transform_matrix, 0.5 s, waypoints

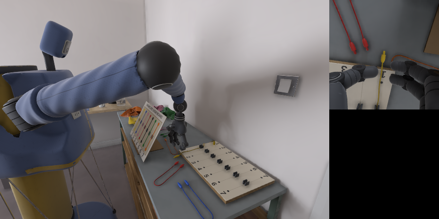R 708 -74 73, -2 5 -100, -36 93 5, 22, tips 0 -23 159, 15 22 160, -15 22 160. Base. Camera 519 -889 566, 13 95 -29, 99 -14 -1
matrix: -0.934 -0.358 -0.016 0.708 -0.359 0.932 0.047 -0.074 -0.002 0.050 -0.999 0.073; gripper: 0.022; thumb: 0.000 -0.023 0.159; index: 0.015 0.022 0.160; middle: -0.015 0.022 0.160
base: 0.000 0.000 0.000

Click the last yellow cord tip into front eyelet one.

matrix: -0.894 -0.447 -0.018 0.708 -0.447 0.893 0.047 -0.071 -0.005 0.050 -0.999 0.002; gripper: 0.023; index: 0.015 0.021 0.160
